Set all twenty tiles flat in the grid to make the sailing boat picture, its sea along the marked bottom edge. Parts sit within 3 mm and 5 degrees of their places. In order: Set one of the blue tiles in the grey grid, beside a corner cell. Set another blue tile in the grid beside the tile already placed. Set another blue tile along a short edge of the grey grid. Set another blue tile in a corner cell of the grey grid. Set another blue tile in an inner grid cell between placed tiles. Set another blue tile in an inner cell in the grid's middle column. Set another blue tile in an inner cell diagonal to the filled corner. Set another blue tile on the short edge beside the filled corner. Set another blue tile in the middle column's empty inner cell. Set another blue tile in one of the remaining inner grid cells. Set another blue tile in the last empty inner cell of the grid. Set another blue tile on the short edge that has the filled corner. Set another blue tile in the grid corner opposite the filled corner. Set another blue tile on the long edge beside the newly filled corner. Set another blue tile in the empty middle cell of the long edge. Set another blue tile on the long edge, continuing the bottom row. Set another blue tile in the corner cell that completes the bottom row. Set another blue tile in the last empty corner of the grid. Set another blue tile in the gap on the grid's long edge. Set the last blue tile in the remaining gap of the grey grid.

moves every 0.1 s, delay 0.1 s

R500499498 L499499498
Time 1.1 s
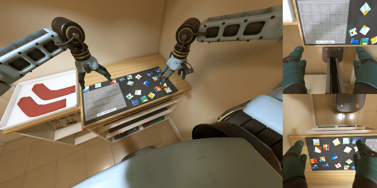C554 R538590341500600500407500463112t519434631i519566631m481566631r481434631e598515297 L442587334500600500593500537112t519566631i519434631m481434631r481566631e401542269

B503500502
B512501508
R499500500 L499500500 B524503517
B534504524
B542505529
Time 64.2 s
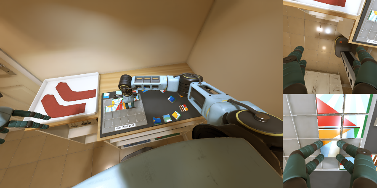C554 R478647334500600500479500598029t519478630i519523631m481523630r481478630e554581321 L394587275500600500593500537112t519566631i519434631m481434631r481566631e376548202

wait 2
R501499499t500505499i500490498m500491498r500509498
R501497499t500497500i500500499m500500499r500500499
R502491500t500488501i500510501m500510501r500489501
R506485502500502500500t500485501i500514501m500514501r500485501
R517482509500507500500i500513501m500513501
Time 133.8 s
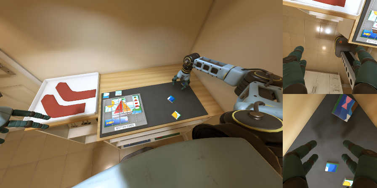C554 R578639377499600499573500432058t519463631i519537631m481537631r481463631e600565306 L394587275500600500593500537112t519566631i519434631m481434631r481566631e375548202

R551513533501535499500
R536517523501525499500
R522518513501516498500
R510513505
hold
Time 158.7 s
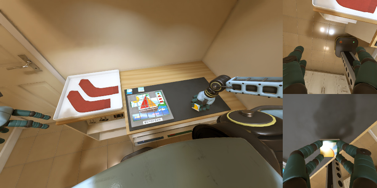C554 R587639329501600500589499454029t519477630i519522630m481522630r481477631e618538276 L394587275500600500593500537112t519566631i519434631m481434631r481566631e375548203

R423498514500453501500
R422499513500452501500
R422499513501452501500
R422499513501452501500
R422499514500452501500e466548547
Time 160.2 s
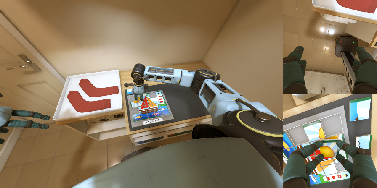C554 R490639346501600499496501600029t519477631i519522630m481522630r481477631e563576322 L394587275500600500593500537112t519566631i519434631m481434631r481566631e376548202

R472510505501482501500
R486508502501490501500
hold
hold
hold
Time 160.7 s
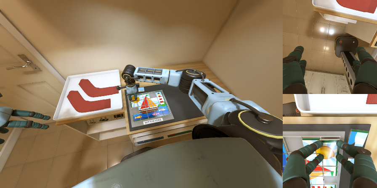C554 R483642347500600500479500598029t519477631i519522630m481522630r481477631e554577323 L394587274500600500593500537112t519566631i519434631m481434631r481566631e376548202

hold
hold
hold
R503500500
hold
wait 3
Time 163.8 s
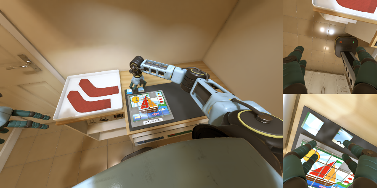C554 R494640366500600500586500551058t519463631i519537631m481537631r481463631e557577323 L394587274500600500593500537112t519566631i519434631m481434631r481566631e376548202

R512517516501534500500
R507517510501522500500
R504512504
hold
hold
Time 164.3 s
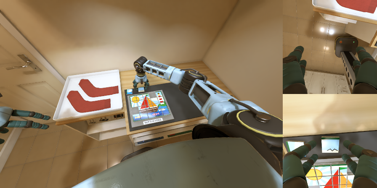C554 R498646372500600500599500512058t519463631i519537631m481537631r481463631e556579322 L394587274500600500593500537112t519566631i519434631m481434631r481566631e376548202

R501500499500500500500
hold
hold
hold
R501504499t500505500i500495500m500495500r500505500
R501508500
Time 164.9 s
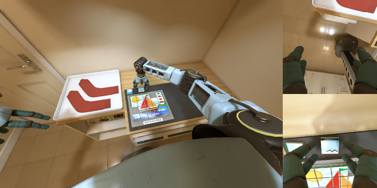C554 R498646372500600500599500512058t519463631i519537631m481537631r481463631e555579322 L394587274500600500593500537112t519566631i519434631m481434631r481566631e376548202

R501510500500501500500t500505500i500495500m500495500r500505500
R501509500t500505500i500495500m500495500r500505500
R501506499t500505500i500495500m500495500r500505500
R501503499t500505500i500495500m500495500r500505500
R501501499t500505500i500495500m500495500r500506500
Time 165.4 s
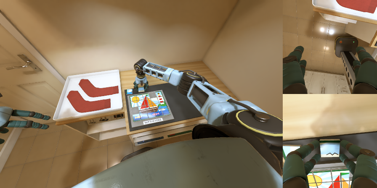C554 R498650372500600500599500511042t519471631i519530631m481530631r481470631e554580321 L394587274500600500593500537112t519566631i519434631m481434631r481566631e376548202

Rt500500499i500498500m500499500r500506500
Rt500503499i500497499m500496499r500504499
Rt500506499i500491498m500490498r500508498
Rt500506499
Rt500505499i500492498m500491498r500509498
Rt500505499i500492498m500492498r500508498
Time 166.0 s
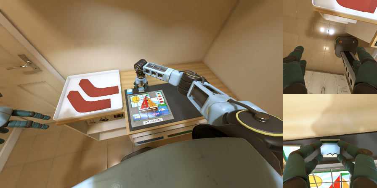C554 R498650372500600500599500511029t519477630i519523630m481523630r481478630e554580322 L394587275500600500593500537112t519566631i519434631m481434631r481566631e376548202

R501500499t500505499i500491498m500491498r500509498
R501494499t500506499i500490498m500489498r500510498
R502487499t500507498i500489497m500489497r500511497
R508477494500499500500
R517472487500498500500t500507498
R532475477500496500500
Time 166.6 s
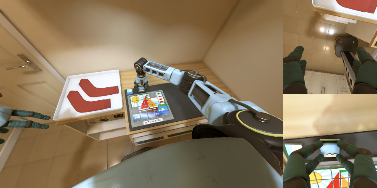C554 R499645371500600500599500512029t519478630i519523630m481523631r481478631e559578322 L394587274500600500593500537112t519566631i519434631m481434631r481566631e376548202

R544483468500495500500
R549493465500494500500
R546501466499494500500
R536507473
R524511481499497500500
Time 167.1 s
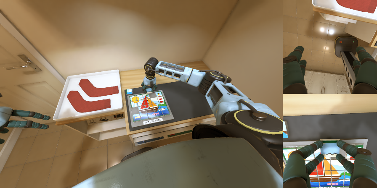C554 R516640359500600501598500519029t519478630i519523630m481523631r481478631e581576316 L394587275500600500593500537112t519566631i519434631m481434631r481566631e375548202

R513509490
R506505495
hold
R501500499499500500500
R501499499
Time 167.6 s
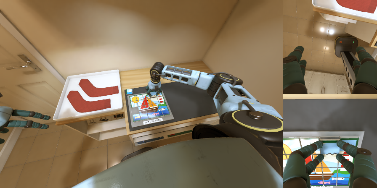C554 R521643355500600501598500521029t519478630i519523630m481523631r481478631e585576314 L394587275500600500593500537112t519566631i519434631m481434631r481566631e376548202

hold
hold
hold
R500502500
R500505500501501500500
R500508500
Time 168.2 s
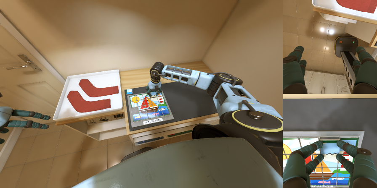C554 R521644356500600500598500521029t519478630i519523630m481523631r481478631e584576315 L394587275500600500593500537112t519566631i519434631m481434631r481566631e376548202

R500508500
R500507499
R500505499
hold
hold
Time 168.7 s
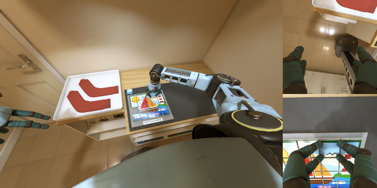C554 R520646356500600501598500520029t519478630i519523630m481523631r481478630e584577315 L394587275500600500593500537112t519566631i519434631m481434631r481566631e376548202

hold
R501499499t500505499i500491498m500491498r500509498
R501497499t500497500i500500499m500500499r500499499
R500491500t500488501i500511501m500511501r500489501
R496485501t500486501i500515501m500515501r500485501
R483482503500501500500
R467482506500503500500t500495500m500507500r500493500
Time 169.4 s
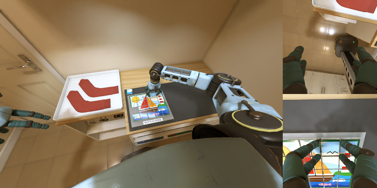C554 R519643356500600501598500520053t519465631i519534631m481534632r481466631e583576315 L394587275500600500593500537112t519566631i519434631m481434631r481566631e375548202

R449487511500504500500i500503500
R435492514500505500500
R427497515500506500500
R424500515501506500500
R431506513501506500500
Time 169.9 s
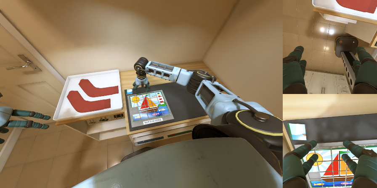C554 R493640362500600499599500512058t519463631i519537631m481537631r481463631e557578322 L394587275500600500593500537112t519566631i519434631m481434631r481566631e376548202

R441511511501505500500
R458516507
R474517505502502501500
R489513502
R497507501
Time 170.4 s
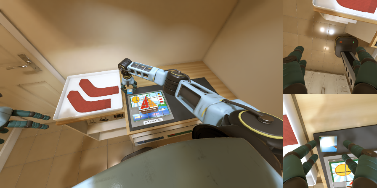C554 R475645366501600500600499508058t519463631i519537631m481537631r481463631e536577320 L394587274500600500593500537112t519566631i519434631m481434631r481566631e376548202

hold
hold
hold
R501504499t500505500i500495500m500495500r500505500
R501508499
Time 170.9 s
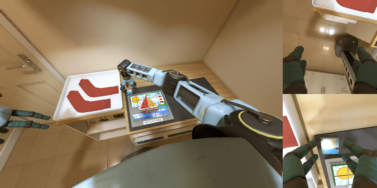C554 R475647366500600501600500507053t519466631i519535631m481535631r481465631e535578320 L394587274500600500593500537112t519566631i519434631m481434631r481566631e376548202

R501510499499500500500t500505500i500495500m500495500r500505500
R501509499t500505500i500495500m500495500r500505500
R502506499t500505500i500495500m500495500r500505500
R502503499t500505500i500495500m500494500r500505500
Rt500505500i500494500m500494500r500505500
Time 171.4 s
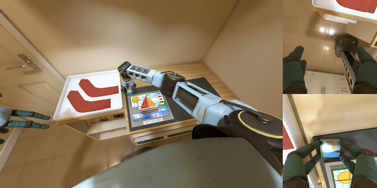C554 R474650366500600500600500507041t519472631i519529631m481529632r481471631e533579319 L394587274500600500593500537112t519566631i519434631m481434631r481566631e376548202

Rt500501500i500499500m500499500r500501500
Rt500504499i500494499m500494499r500506499
Rt500506498i500491497m500490497r500509497
Ri500491498r500509498
Rt500506499i500491498m500490498r500509498
Rt500505500i500493499m500492499r500507499
Rt500505499i500491498m500491498r500509498
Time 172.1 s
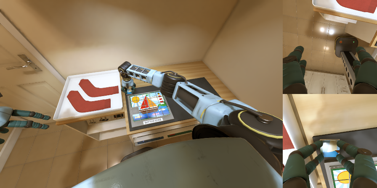C554 R474650366500600500600500507029t519478630i519523630m481523630r481478630e533579319 L394587275500600500593500537112t519566631i519434631m481434631r481566631e376548202

R501495499t500506498i500490497m500490497r500510497
R502487498m500489497
R504477489500499500500
R509471476500498500500e532503506
R515474457500496500500
R521481441500495500500
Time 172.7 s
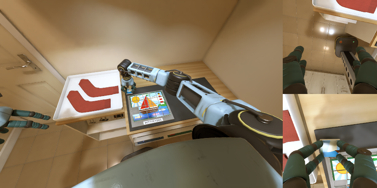C554 R476641359500600500600500510029t519478630i519523630m481523630r481478630e543579321 L394587274500600500593500537112t519566631i519434631m481434631r481566631e376548202

R524490430500494500500
R525497425499493500500
R523502429498494500500
R521506437498494500500
R516509453
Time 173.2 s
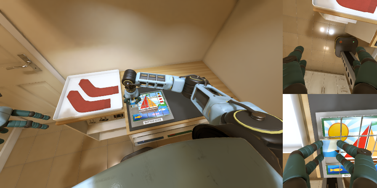C554 R485640331499600501598500518029t519478630i519523630m481523630r481478630e562584319 L394587275500600500593500537112t519566631i519434631m481434631r481566631e376548202

R511511467499497499500
R507509481
hold
hold
hold
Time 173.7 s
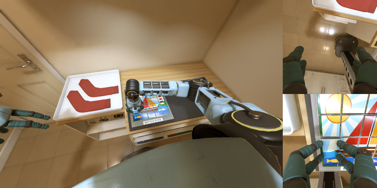C554 R488643322500600501598500521029t519478630i519523630m481523630r481478630e565586317 L394587275500600500593500537112t519566631i519434631m481434631r481566631e376548202

hold
R500503500
R500506500499501501500
R500508500
R501508500
R501506500
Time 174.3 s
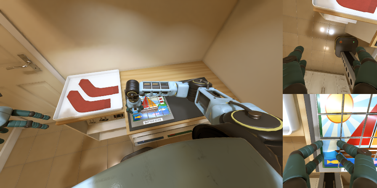C554 R488645322500600499598500520029t519478630i519523630m481523630r481478630e565587317 L394587275500600500593500537112t519566631i519434631m481434631r481566631e376548202

R501505500
hold
hold
hold
R501499499t500504499i500492498m500491498r500508498
R501497499t500497501i500501500m500500499r500499500
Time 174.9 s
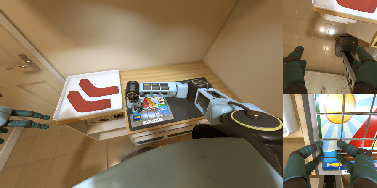C554 R488646323500600499598500520029t519478630i519523630m481523630r481478630e564587317 L394587275500600500593500537112t519566631i519434631m481434631r481566631e376548202

R501491499t500488501i500511501m500511501r500489501
R501483500t500486501i500514501m500514501r500485501
R504472500m500513501
R508462502t500495500i500507500
R519453506r500497500
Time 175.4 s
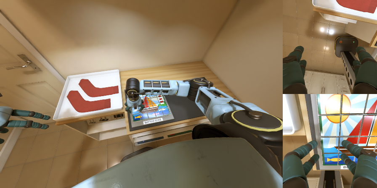C554 R490636323499600500598501520056t519464631i519536631m481536631r481464631e566584318 L394587275500600500593500537112t519566631i519434631m481434631r481566631e376548202

R531450512
R547458517
R560470522
R569484525
R573493527
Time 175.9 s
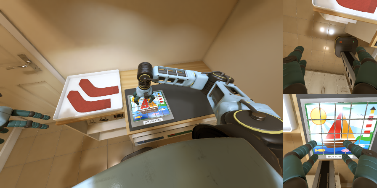C554 R508622330499600500598501520057t519463631i519537631m481537631r481463631e584574316 L394587275500600500593500537112t519566631i519434631m481434631r481566631e376548202

R574498527500500499500
R574499527
R573499527
R573499527
R573500527
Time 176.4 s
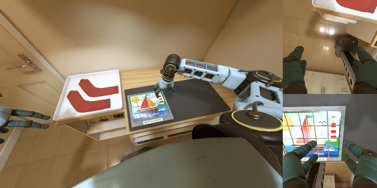C554 R539622342499600499598501520057t519463631i519537631m481537631r481463631e604562303 L394587275500600500593500537112t519566631i519434631m481434631r481566631e375548202

R571499526
R565499523
R556499520
R543499515
R530499511
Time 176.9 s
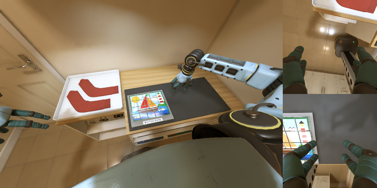C554 R565622352499600499598501520057t519463631i519537631m481537631r481463631e612553294 L394587275500600500593500537112t519566631i519434631m481434631r481566631e375548202

R517499506
hold
hold
hold
hold
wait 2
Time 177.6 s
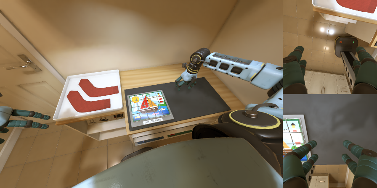C554 R569622354500600500598500520057t519463631i519537631m481537631r481463631e612552293 L394587275500600500593500537112t519566631i519434631m481434631r481566631e375548202

hold
R499500499
hold
hold
hold
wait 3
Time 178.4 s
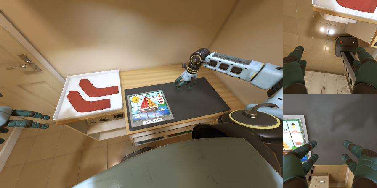C554 R569622354500600500598500520057t519463631i519537631m481537631r481463631e612553293 L394587275500600500593500537112t519566631i519434631m481434631r481566631e375548202

hold
hold
hold
hold
hold
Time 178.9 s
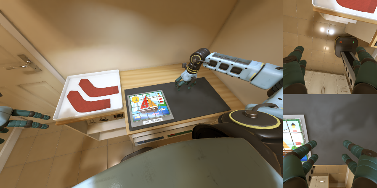C554 R569622354500600500598500520057t519463631i519537631m481537631r481463631e612553293 L394587275500600500593500537112t519566631i519434631m481434631r481566631e375548202

done
